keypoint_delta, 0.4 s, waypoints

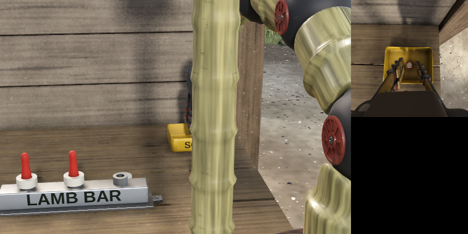R 68 541 1514, -7 91 40, 98 0 18, 36. Camera 604, 0 33 95, 100 0 0

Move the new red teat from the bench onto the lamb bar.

R499459502508505489495499502
